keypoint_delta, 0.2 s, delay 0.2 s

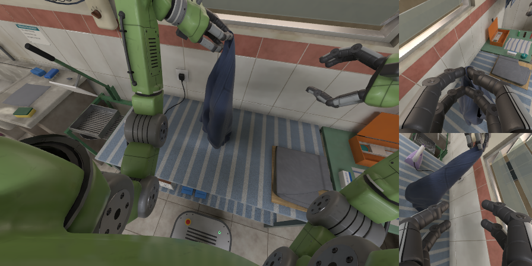R 302 230 318, -51 44 75, 25 -75 61, 53, tips 18 -34 147, 18 34 147, -18 35 147, -18 -34 146. L 71 214 474, 77 54 33, 26 20 -94, 0, tips 18 7 148, 18 -7 148, -18 -4 147, -18 5 147. Base. Camera 1630, 0 83 55, 100 0 0

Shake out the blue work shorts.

R499500500t500499500i500500500m500501500r500500500 L500500500500499500500499500t500466477i500546464m500543465r500457466 B500500500
